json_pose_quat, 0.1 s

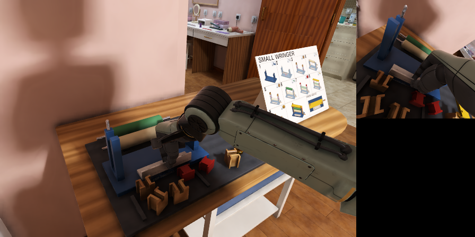R 614 151 63, 5 0 -100, 99 -13 5, 0, tips 19 49 148, 22 68 150, 8 54 75, -14 52 68. Base. Camera 219 388 474, 71 -48 -51, -55 -84 2
{"arm": {"position": [0.614, 0.151, 0.063], "rotation": [0.015, 0.753, 0.658, 0.021], "gripper": 0.000, "thumb": [0.019, 0.049, 0.148], "index": [0.022, 0.068, 0.150], "middle": [0.008, 0.054, 0.075], "ring": [-0.014, 0.052, 0.068]}, "base": [0.000, 0.000, 0.000]}

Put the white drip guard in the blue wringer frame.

{"arm": {"position": [0.612, 0.151, 0.058], "rotation": [0.028, 0.752, 0.657, 0.038], "thumb": [0.021, 0.061, 0.144], "index": [0.024, 0.056, 0.145]}}
